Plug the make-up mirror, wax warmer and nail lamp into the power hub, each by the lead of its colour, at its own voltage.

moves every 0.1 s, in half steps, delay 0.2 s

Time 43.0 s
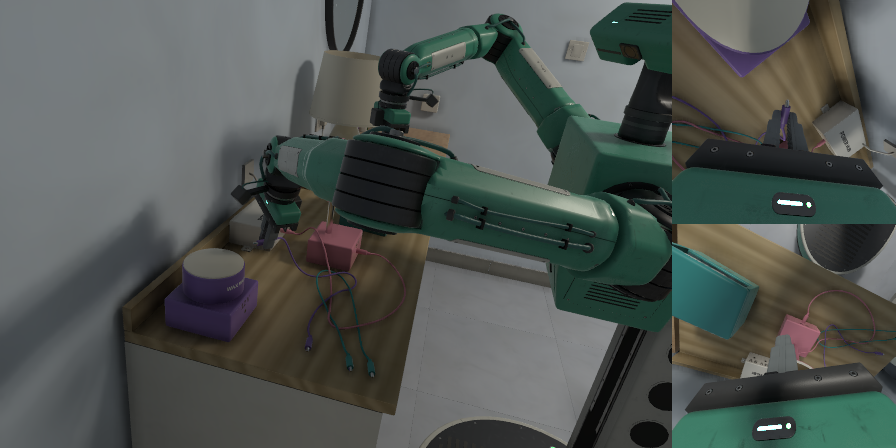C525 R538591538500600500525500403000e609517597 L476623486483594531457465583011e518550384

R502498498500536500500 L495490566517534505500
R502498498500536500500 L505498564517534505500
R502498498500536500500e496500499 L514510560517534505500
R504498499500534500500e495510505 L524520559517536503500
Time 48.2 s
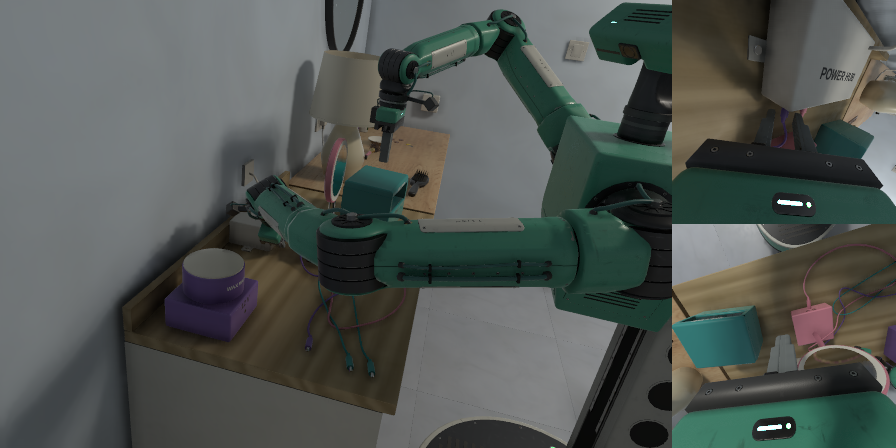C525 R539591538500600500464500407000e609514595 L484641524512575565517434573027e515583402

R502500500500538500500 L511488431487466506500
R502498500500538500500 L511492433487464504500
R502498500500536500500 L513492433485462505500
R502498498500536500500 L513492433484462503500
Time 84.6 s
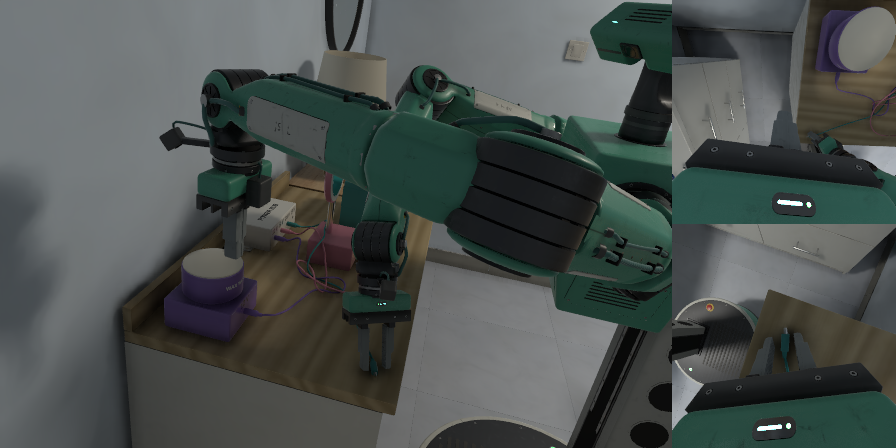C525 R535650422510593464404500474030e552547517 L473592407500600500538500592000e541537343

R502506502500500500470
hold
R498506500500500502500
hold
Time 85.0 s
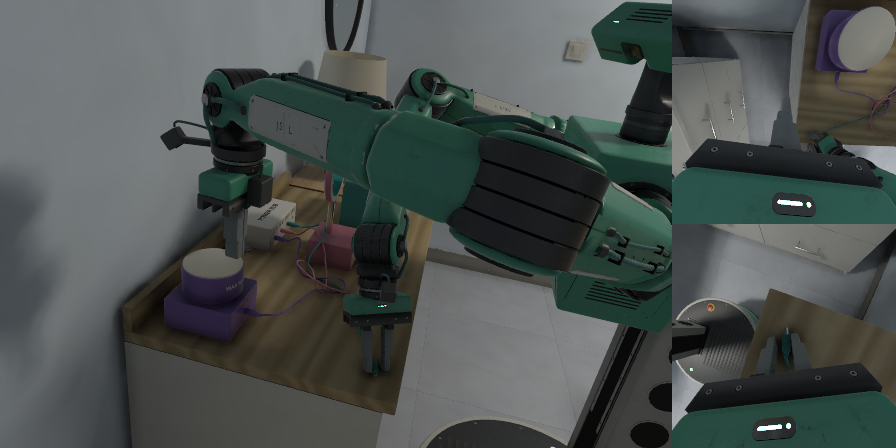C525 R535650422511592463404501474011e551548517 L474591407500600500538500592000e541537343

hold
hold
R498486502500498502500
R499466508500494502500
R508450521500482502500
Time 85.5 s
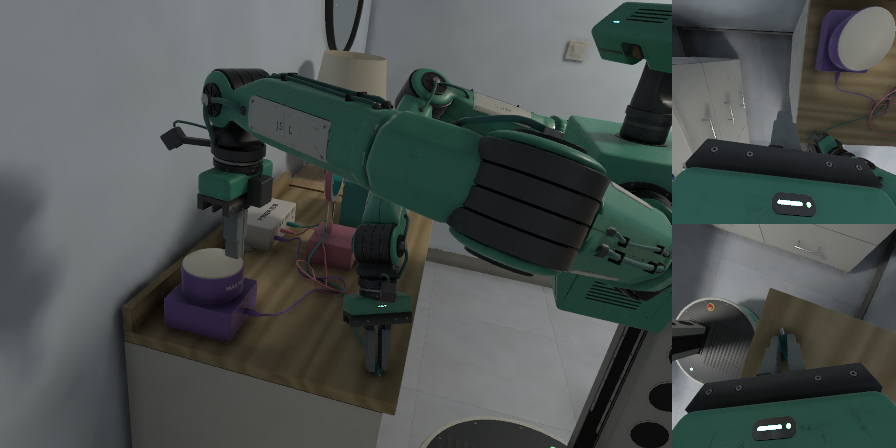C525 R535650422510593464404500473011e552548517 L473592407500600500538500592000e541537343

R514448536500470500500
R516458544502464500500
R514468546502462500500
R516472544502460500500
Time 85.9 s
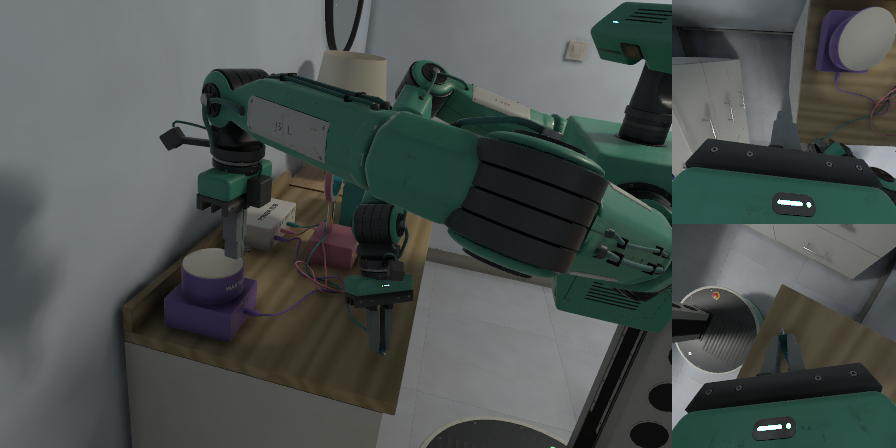C525 R536640428516593467410500456011e552545525 L473591407500600500538500592000e541537343

R516472544502460502500
R516474546502462502500
R514476546502462502500
R514478546502462500500
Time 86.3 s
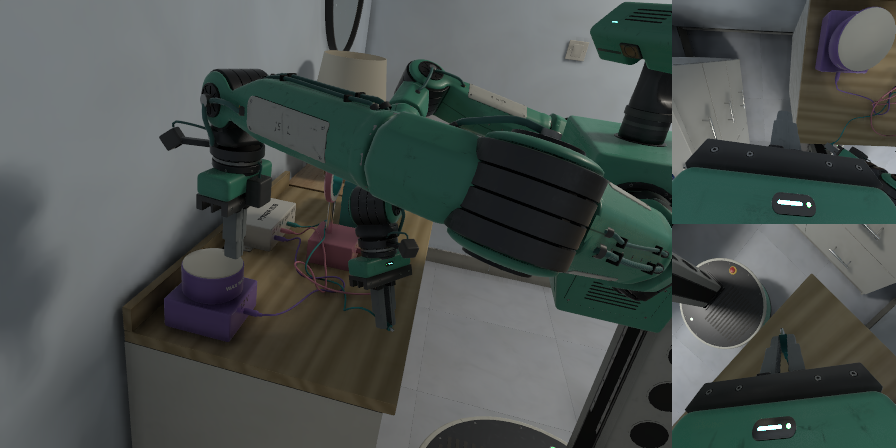C525 R539635438524594474426500432011e553545533 L473592407500600500538500592000e541537343

R514480548502462500500
R515482550500462502500
R515484550500460502500
R515486550502460502500
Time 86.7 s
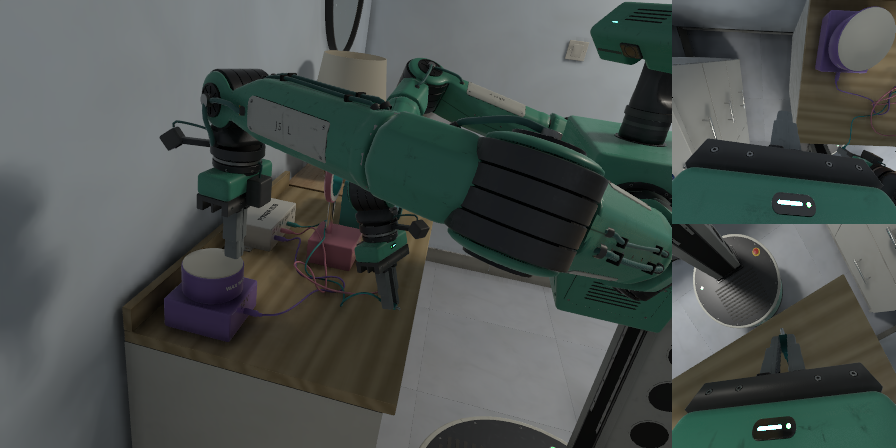C525 R541631448529594482448500415011e554544540 L473592407500600500538500592000e541537343

R515488550502462502500
R513490551500462502500
R513492553500462502500
R513494553500462502500
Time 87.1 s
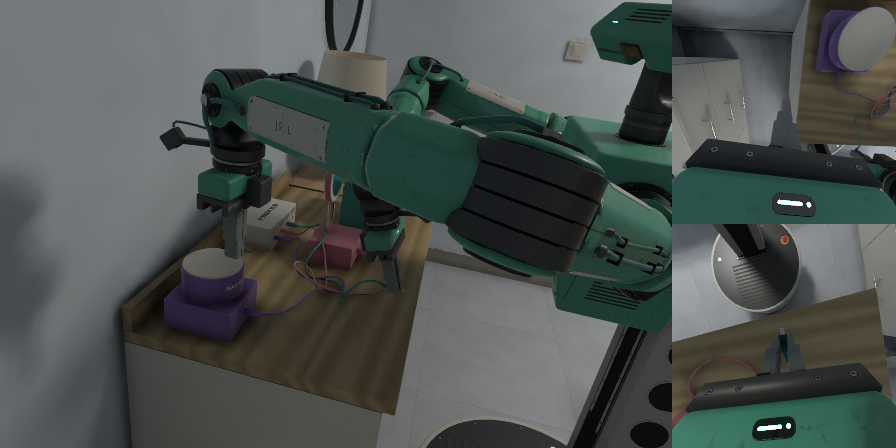C525 R543629457531594490470500404011e555544544 L473592407500600500538500592000e541537343

R515494552500462502500
R515496552502462502500
R515496552502462502500
R513498553500462502500
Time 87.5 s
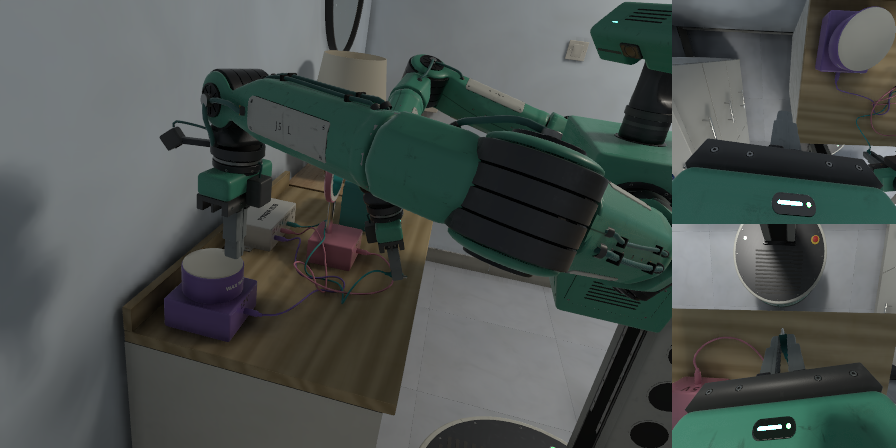C525 R546628469531595500502500400011e557543552 L473592407500600500538500592000e541537343

R513498553498460502500 L505496503
R511498555500460502500 L516490513501498496500
R513498553500462502500 L529482529505494493500
R513498553500462502500 L546476553510492490500
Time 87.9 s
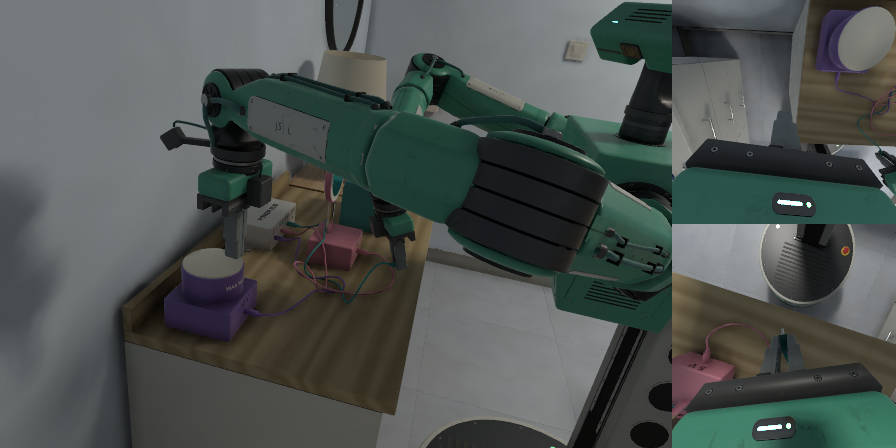C525 R548627480529595509530500405011e560543559 L474591408501600501538499593000e541537343

R513498553500462502500 L557472573512492490500e493486517
R511498553498462502500 L562474589511494492500e490480526
R511498553498462500500 L557476598509496494500e485480533
R513498553500462500500 L554482602510498496500e480482540
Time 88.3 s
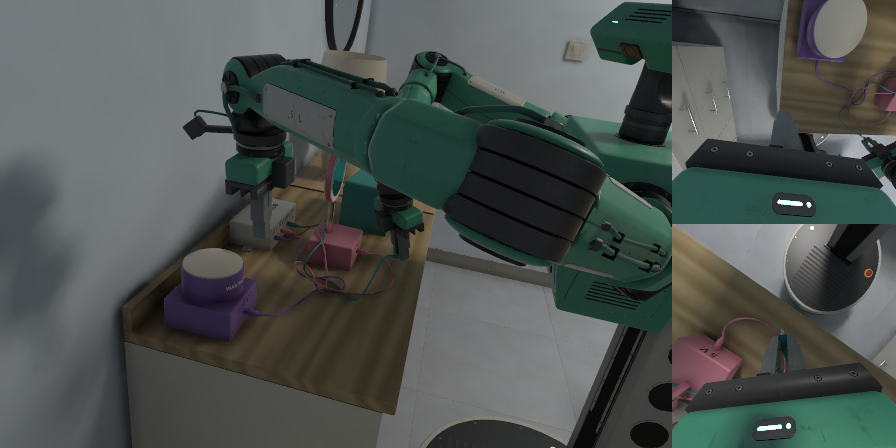C525 R550627489524596515552500415011e562542564 L483587419507599507533491594000e541535344

R513498551500462502500 L550486603508500499500e478482546
R511498551498462502500 L546490604506500501500e477480553
R511496553498462500500 L547488606506500501500e476480559
R511498553498462500500 L547488606506502501500e476480563
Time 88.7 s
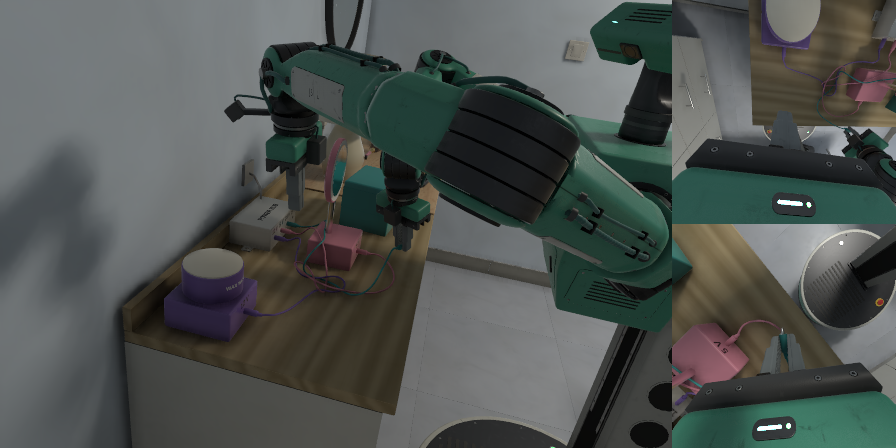C525 R552627501518596521576500435011e568542574 L495583443508599513531485594000e537529355

R513498551498462502500 L544490604506502501500e479480565
R513498551498462502500 L544490604507502503500e479480568
R511498551500462500500 L544490604507500503500e482482572
R510498549500462500500 L547490606507500503500e483484576
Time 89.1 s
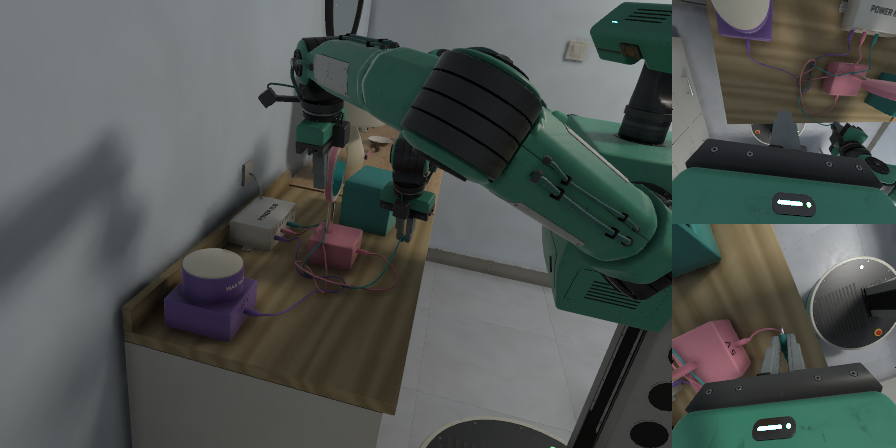C525 R554627512510597523591500459011e575541583 L504582465508598517533481593000e532524368

R512498549498462500500 L544490604506502501500e485484580
R512500549498460500500 L544490604506502501500e488486581
R512502549498460500500 L546488604507502503500e492486583
R512502547500462500500 L546490604507500503500e496488584
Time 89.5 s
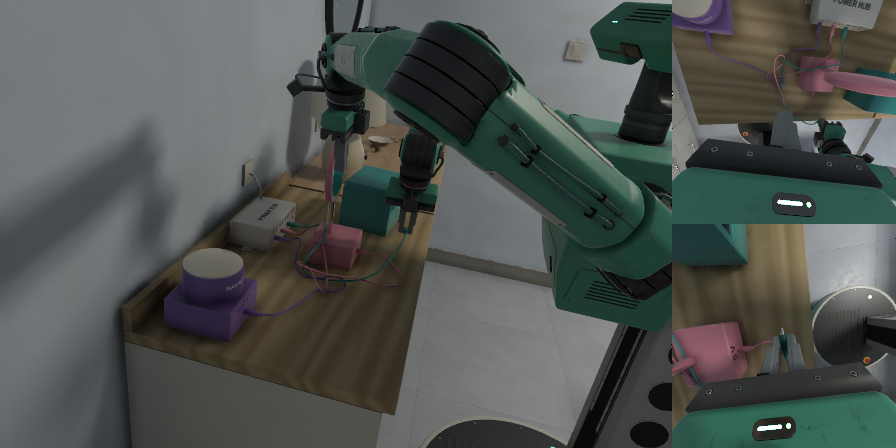C525 R556627523504597524599500486011e583542592 L513580487507598521533478592000e530520384

R512500547500462500500 L544488602508500501500e499490587
R514502546500462500500 L544490602508502501500e501492589
R514504546500462500500 L546490602507502503500
R514506546500462500500 L546490604507500503500
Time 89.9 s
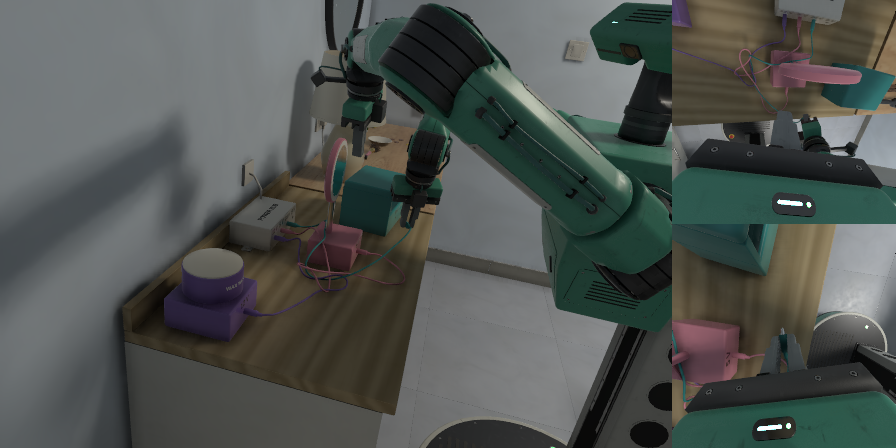C525 R558628533497597524599500514011e593543601 L522578509506597525534474590000e530517402

R514506546500462500500 L546488602506500501500e514500591
R514506544500462500500 L544490602506500501500e518500592
R514508544500462500500 L544490602509502503500e522504592
R516510544502462500500e567514533 L544494600509502503500e521510590
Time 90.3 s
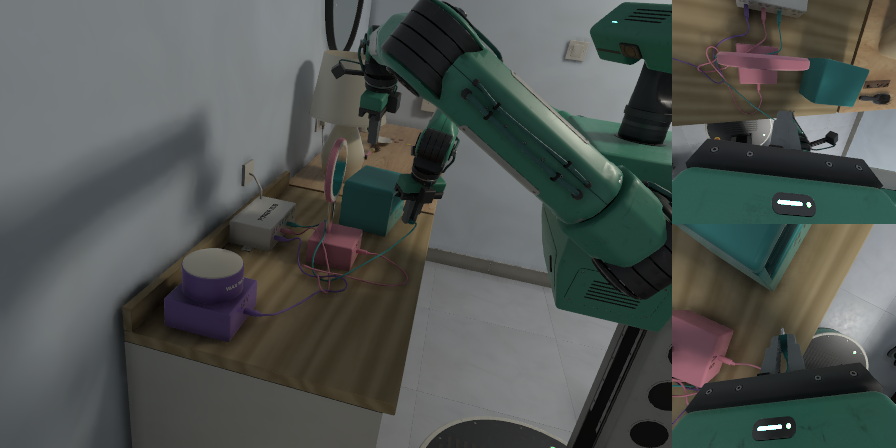C525 R561630543490597522591500541011e606546609 L532576531505596529535471589000e533516422

R515510542502462500500e568516531 L542500600510500500500e523516587
R515510542502460502500e572520528 L536512601516498499500e516526582
R517512542500460502500e578538531 L527528601520498501500e510538571
R515512542502462502500e582548529 L516550593526498500500e498550557
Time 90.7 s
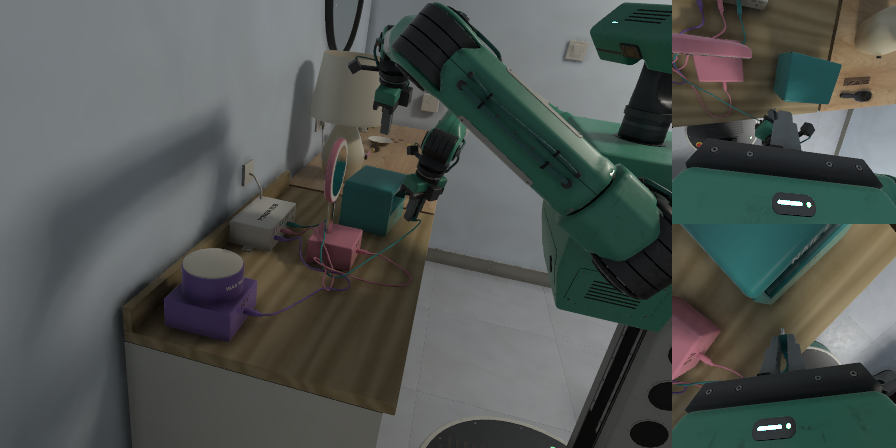C525 R564632552484597519576500565011e620550616 L540577553505593536535465587000e538519440

R517512542502462500500 L504566584532498497500e489560540
R517512542502462502500 L494578572536496496500e480566528
R517516542503462504500e589542513 L488582563536494496500e477570522
R520526547505468507500e593552508 L491582556532496495500e482572525
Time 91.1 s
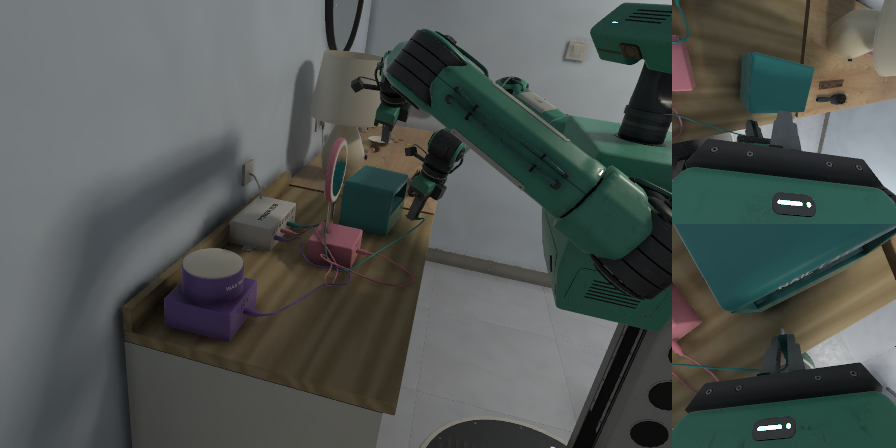C525 R567635562478597514555500583011e638558621 L541590572505584554532447579000e536530449

R523536549506474509500 L493576552524496496500
R519536541506486511500 L496566547514498500500
R515528528506494511500 L501556540508498501500
R508514513 L501548532
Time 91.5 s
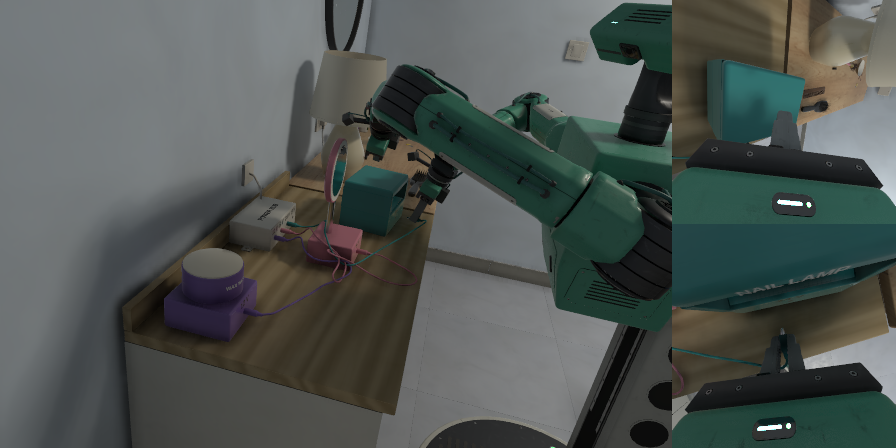C525 R571642572470595512539500592011e657567622 L540606584506574567529434569000e535543456

L500540524
L501532516500500500500
L500524510
R502498498 L501512504
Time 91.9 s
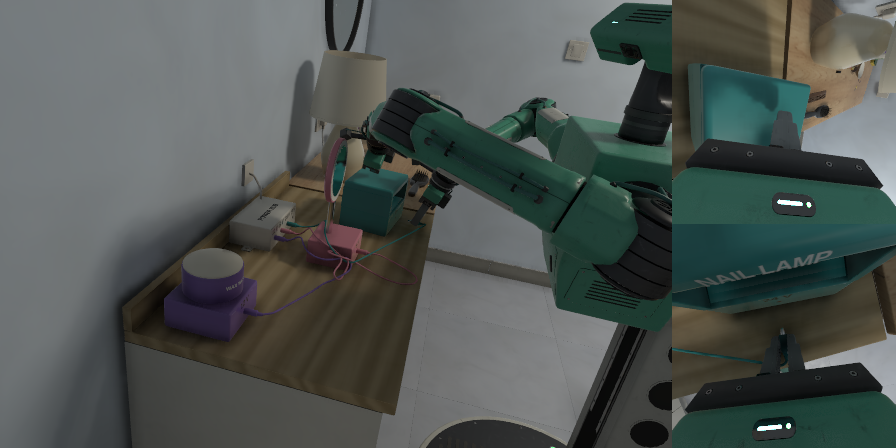C525 R571644573467593514538500592011e660569622 L540615590506573568528433569000e536552462

hold
hold
hold
R491498508 L500508502
R484498515 L500510502
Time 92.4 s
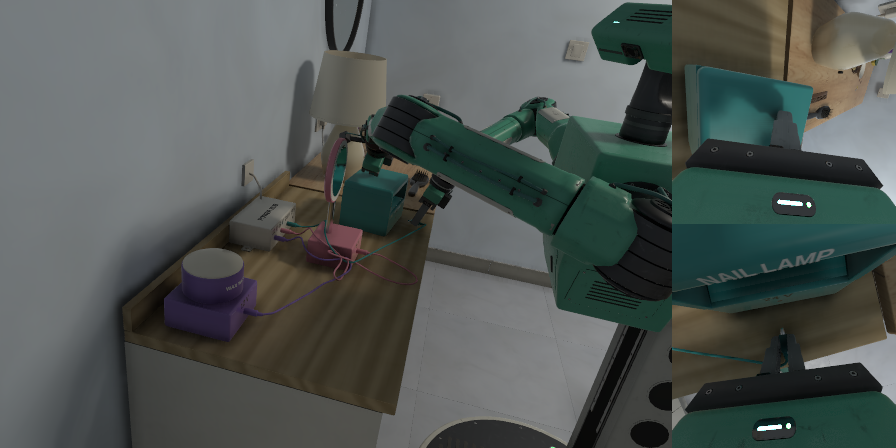C525 R572644573467593514538500592011e660569622 L540616591506572569528433568000e537553462

R480498514 L500512502
R482500511 L500514502
R483500509
R483498507
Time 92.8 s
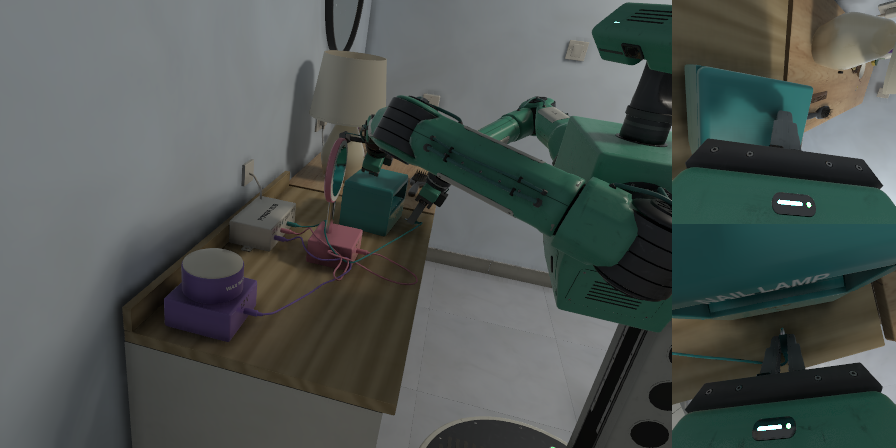C525 R568644575467594514538500592011e657568622 L540616591506572569528433568000e537553462

R483498507
R485498507
R485498507
R483498507
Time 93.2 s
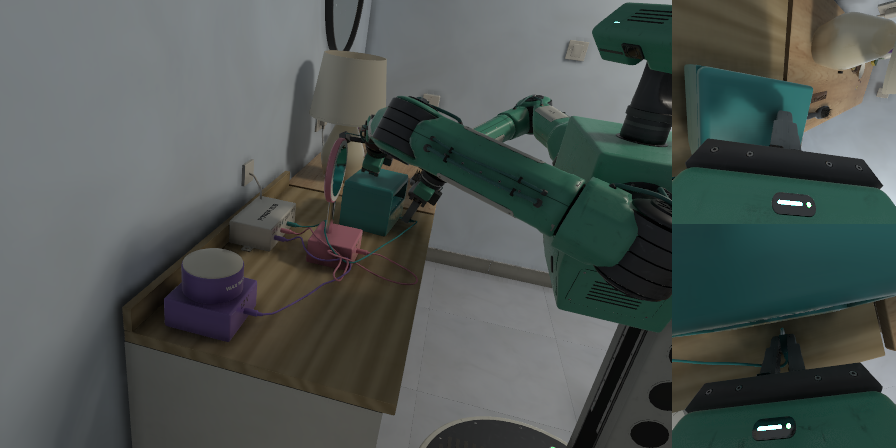C525 R565644577467594514538500592011e655567622 L540616591506572569528432568000e536553462

R483500505
R481498507500500500500
R480500512
R478500512
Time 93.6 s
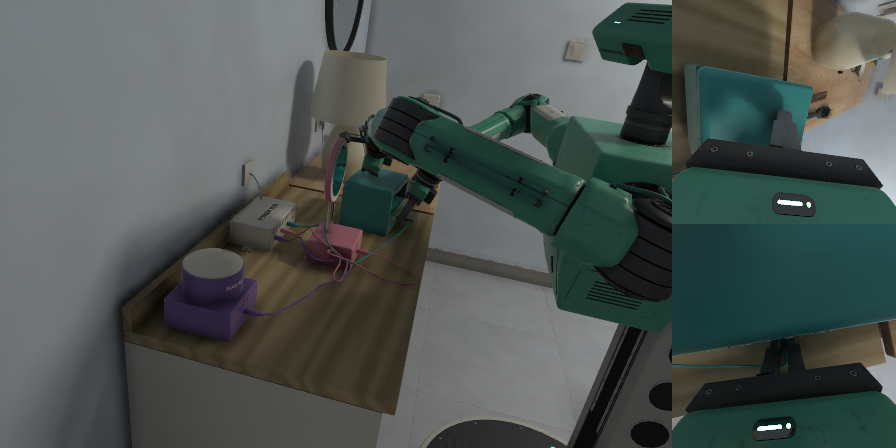C525 R562644578468594513538500592011e652567622 L540616591506572569528432568000e537554462

R481500509
hold
hold
L508516501
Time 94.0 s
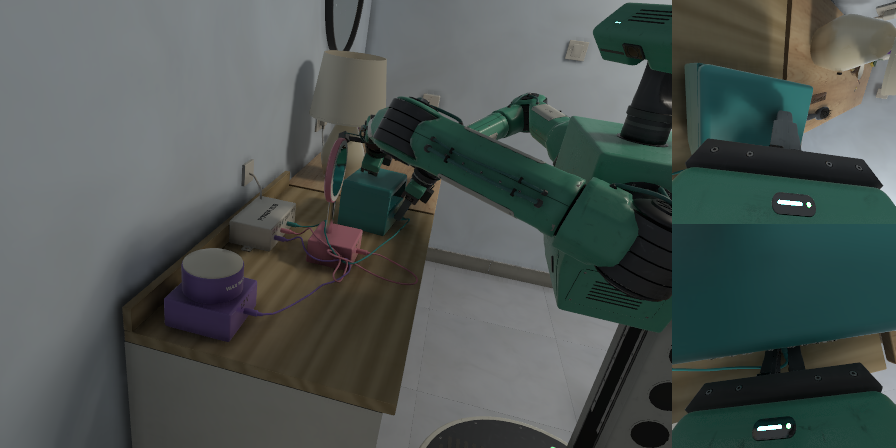C525 R560644579467593513538500592011e651567622 L539616591505572569528432568000e537554462

R487498506
L508518501
R485498507
hold
hold
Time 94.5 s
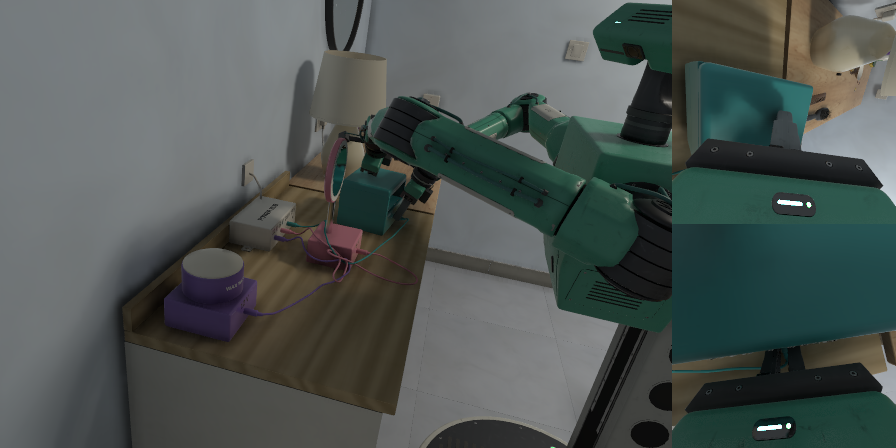C525 R559644579466593514538500592011e651567622 L539616591505572570528432568000e537554463

hold
L510520498
hold
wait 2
R496498501
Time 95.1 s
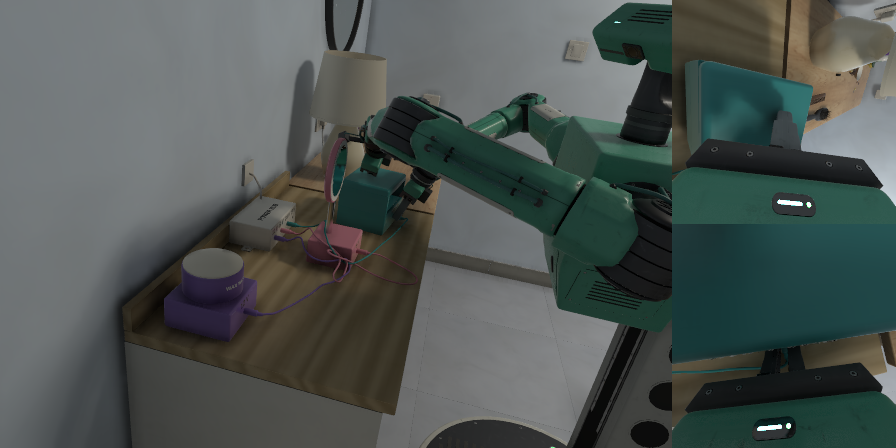C525 R559644579466593514538500592011e651567622 L539616591505571570528432568000e537554462

R500498500
R504498497
R506498497
hold
hold
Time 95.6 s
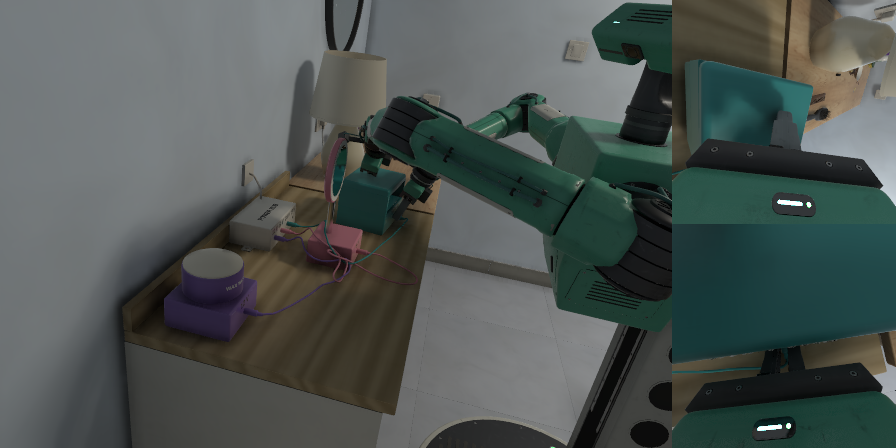C525 R559644579467593514538500592011e651567622 L539616591505571570528432568000e537553462

R504498497500498498516 L508508499
L510500498
R504498497 L510496498e505498507
R503494495 L508494497e505496505
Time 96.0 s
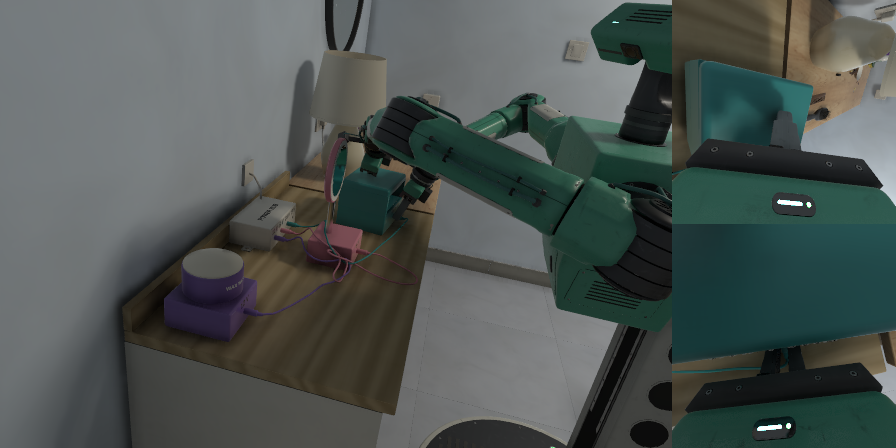C525 R559644579467594514538500593027e651567622 L539616591505572569528432568000e537553462

R511480492 L502482487
R521462492500500500503 L500466478500500500510
R536438496 L500442474
R547422504500500500505 L501424480500500500521
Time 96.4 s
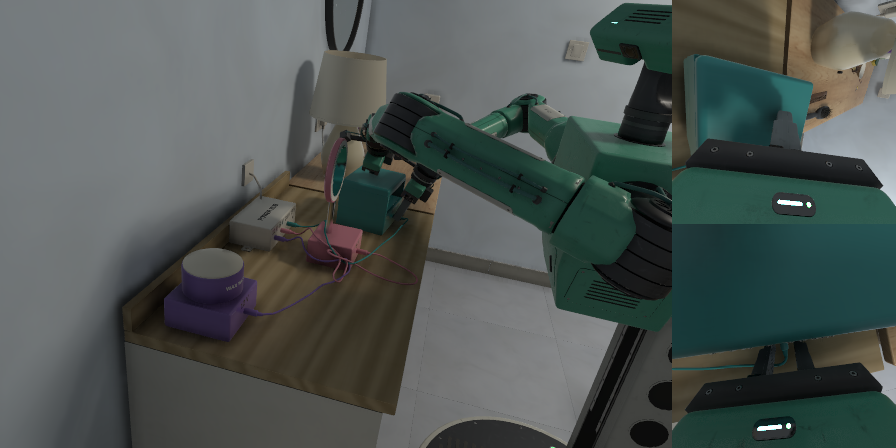C525 R561642579468594513538500593030e654567622 L540614591506573568528433569000e537549461

R557414515 L502414500e508468497
R561412522498500500503 L503418516500500500510e516478513
R559414524 L505436519e518488519
R553420523 L502456514e513498516
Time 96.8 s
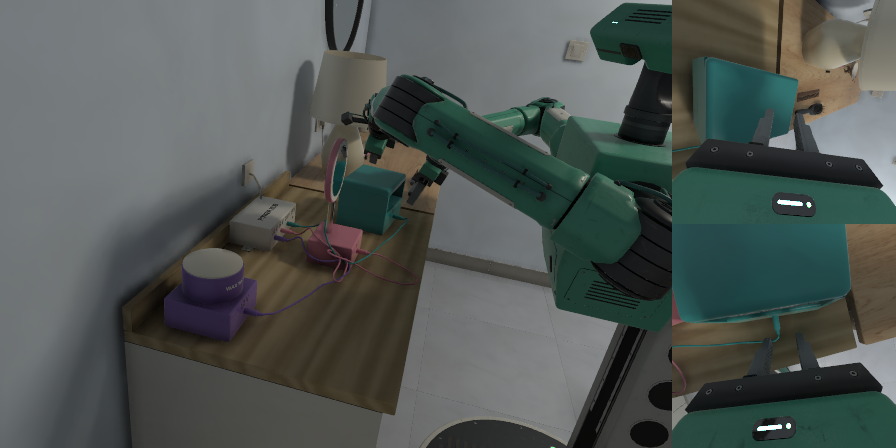C525 R571625581467594513537500593038e672570620 L540598589506573568528433569039e537542459

R541436515 L501476504e508500511
R528456509
R515476506 L502496498
R506490501502500500503
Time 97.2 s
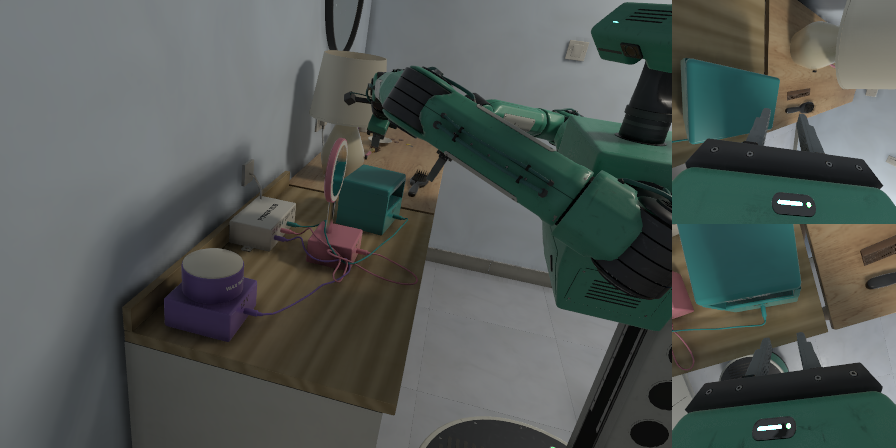C525 R581611585467594512537501593038e683576616 L540590591506573568528433569040e539541460

R502498500 L502498498
hold
hold
hold
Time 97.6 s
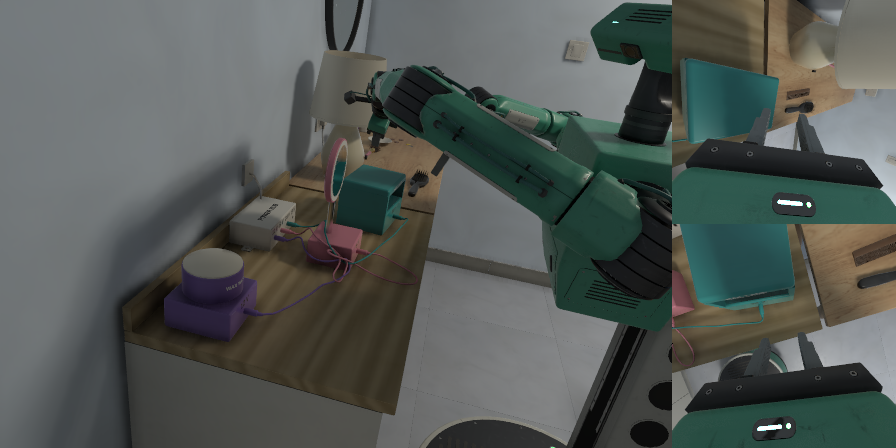C525 R582609586467594513537500593041e683576616 L540590591506573568528433569040e539540461

hold
hold
R499498496 L501498494
L499498494
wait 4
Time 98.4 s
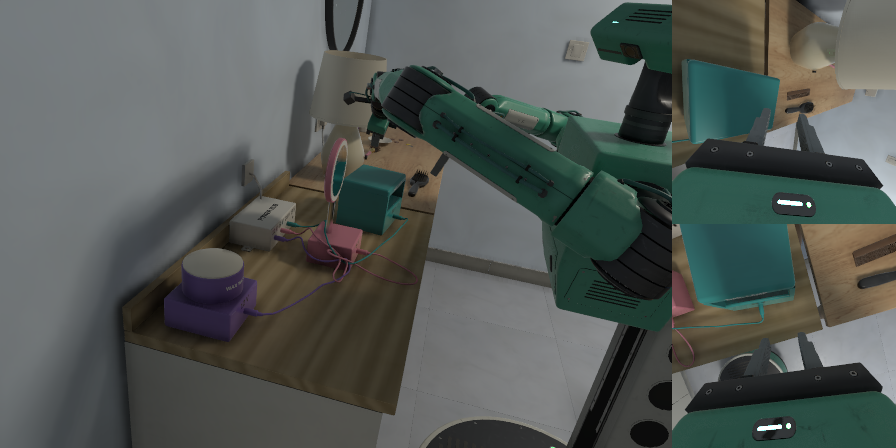C525 R582609586468594513537500593041e683576616 L540590591506573568528433569040e539541460

hold
hold
hold
hold
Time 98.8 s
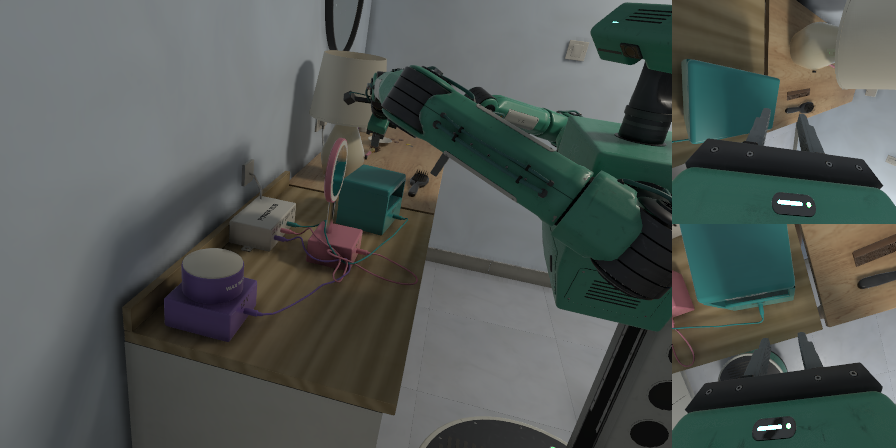C525 R582609586468594513537500593041e683576616 L540590591506573568528433569040e539541460

hold
hold
hold
hold
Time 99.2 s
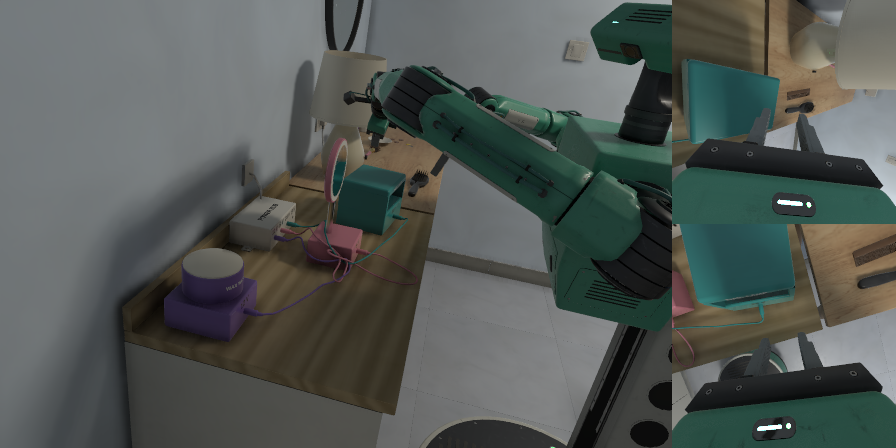C525 R582609586468594513537500593041e683576616 L540590591506573568528433569040e539541460

done
